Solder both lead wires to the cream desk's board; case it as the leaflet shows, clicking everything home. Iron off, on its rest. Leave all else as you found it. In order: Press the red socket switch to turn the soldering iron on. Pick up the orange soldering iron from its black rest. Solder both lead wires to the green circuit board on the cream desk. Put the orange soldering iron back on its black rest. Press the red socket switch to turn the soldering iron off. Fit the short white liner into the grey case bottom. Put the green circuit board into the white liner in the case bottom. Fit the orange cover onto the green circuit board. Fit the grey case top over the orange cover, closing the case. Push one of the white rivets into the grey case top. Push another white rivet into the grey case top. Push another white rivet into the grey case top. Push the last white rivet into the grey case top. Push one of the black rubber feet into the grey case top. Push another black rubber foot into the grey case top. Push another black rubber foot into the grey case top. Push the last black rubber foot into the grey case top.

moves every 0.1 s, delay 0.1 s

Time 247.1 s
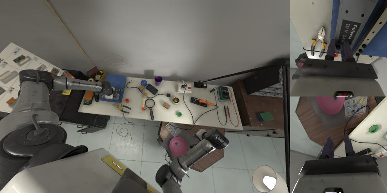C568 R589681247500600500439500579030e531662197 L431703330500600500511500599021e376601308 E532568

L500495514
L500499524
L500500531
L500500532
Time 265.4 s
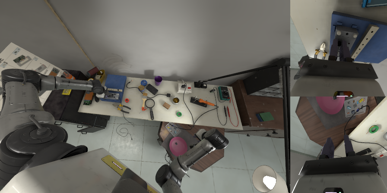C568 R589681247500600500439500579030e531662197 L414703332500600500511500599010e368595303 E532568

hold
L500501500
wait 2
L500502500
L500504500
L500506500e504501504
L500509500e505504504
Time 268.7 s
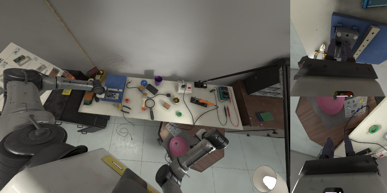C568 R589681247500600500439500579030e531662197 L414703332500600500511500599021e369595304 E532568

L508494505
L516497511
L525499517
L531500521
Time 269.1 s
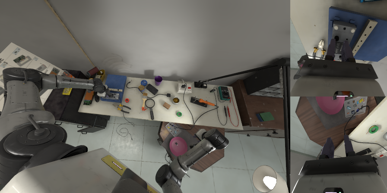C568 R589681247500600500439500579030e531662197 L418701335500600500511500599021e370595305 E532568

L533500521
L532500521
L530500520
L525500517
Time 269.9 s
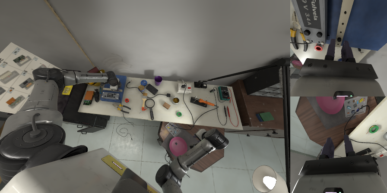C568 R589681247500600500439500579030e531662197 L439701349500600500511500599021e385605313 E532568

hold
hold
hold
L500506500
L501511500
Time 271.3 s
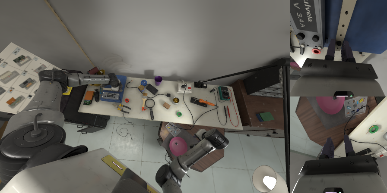C568 R589681247500600500439500579030e531662197 L440706349500600500510500599020e387609313 E532568

hold
hold
hold
hold
L500494500
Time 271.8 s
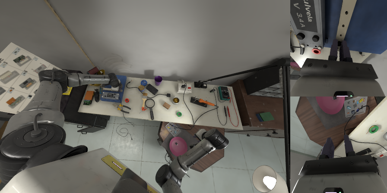C568 R589681247500600500439500579030e531662197 L440706349500600500510500599010e387609313 E532568

L500489500
L498485500
L495484499
L485489495
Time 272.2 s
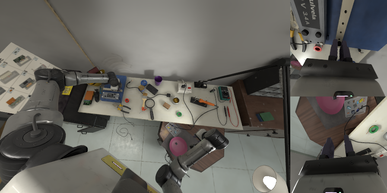C568 R589681247500600500439500579030e531662197 L439701349500600501511499599010e385606313 E532568

L475497490
L464501485
L459500483
L462500484
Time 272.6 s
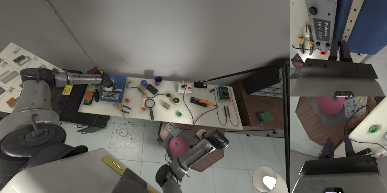C568 R589681247500600500439500579030e531662197 L427700344500600501510499599010e378601310 E532568

L470501487
L481503492
L489505496
L495504498
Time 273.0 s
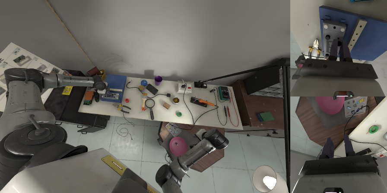C568 R589681247500600500439500579030e531662197 L416700340500600500510500599010e370595305 E532568

hold
hold
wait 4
L499502500
L499503500
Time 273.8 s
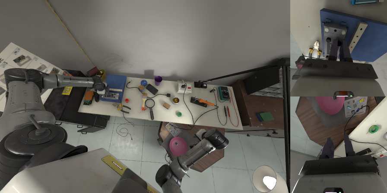C568 R589681247500600500439500579030e531662197 L415701339500600500510500599011e370596305 E532568

L499504500
L500504500
hold
hold
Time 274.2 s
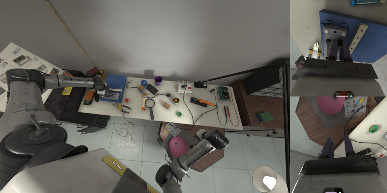C568 R589681247500600500439500579030e531662197 L415703339500600500511500599011e371597305 E532568

L500502500e503499503
L500504500
L500506500
L500508500
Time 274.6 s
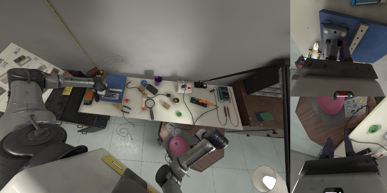C568 R589681247500600500439500579030e531662197 L415703339500600500510500599011e371596306 E532568

L500508500
hold
hold
L500506500
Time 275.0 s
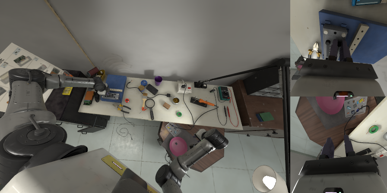C568 R589682247500600500439500579030e531662197 L415704339500600500510500599011e372597306 E532568

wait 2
L500503500
L500501500
L500499500
L500497500
hold
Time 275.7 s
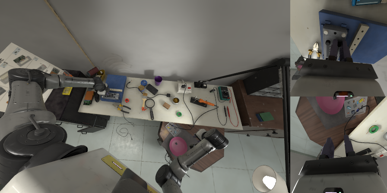C568 R589681247500600500439500579030e531662197 L415704339500600500510500599011e371597306 E532568

hold
L500501501
L500502501
L500502500
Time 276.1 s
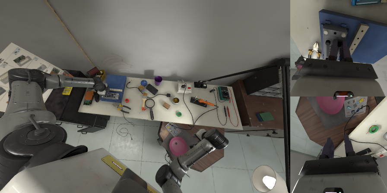C568 R589681247500600500439500579030e531662197 L415704339500600500510500599011e371597306 E532568

hold
hold
L500501500500500500510
hold
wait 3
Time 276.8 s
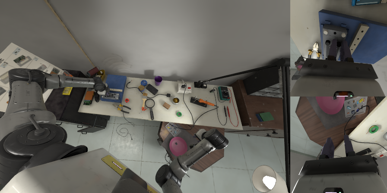C568 R589681247500600500439500579030e531662197 L415704339500600500510500599018e372597306 E532568

hold
L500498499
L499493499
L495486498
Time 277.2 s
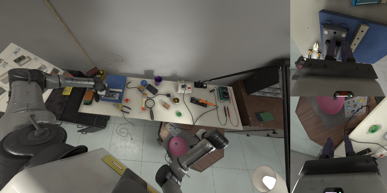C568 R589681247500600500439500579030e531662197 L415703339500600500510500599021e371597306 E532568

L487481495
L480478492500500500540
L477476490500500500540
L479479491500500500540
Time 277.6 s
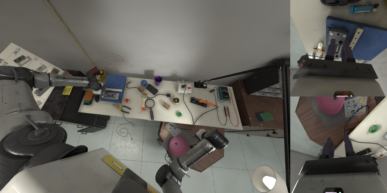C568 R589681247500600500439500579030e531662197 L408695337500600501510499599021e366590303 E532568

L485485493499500500540
L493492496499500500540
L498497498500500500540
L500500499500500500540
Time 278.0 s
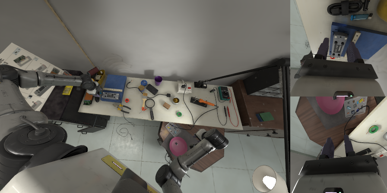C568 R589681247500600500439500579030e531662197 L403689334500600500510500599056e362582299 E532568

L499501500500500500533
hold
L500500500
hold
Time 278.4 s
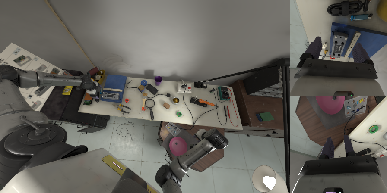C568 R589681247500600500439500579030e531662197 L403689334500600500510500599092e361582299 E532568

hold
hold
hold
hold
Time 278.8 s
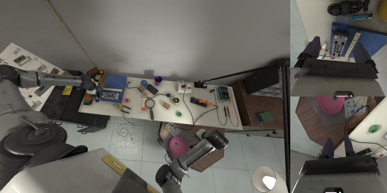C568 R589681247500600500439500579030e531662197 L403689334500600500510500599094e361582299 E532568

hold
hold
hold
hold
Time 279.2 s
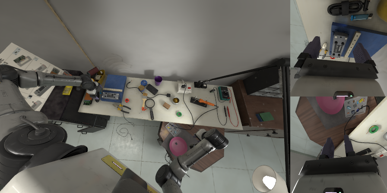C568 R589681247500600500439500579030e531662197 L403689334500600500510500599094e361582299 E532568

done
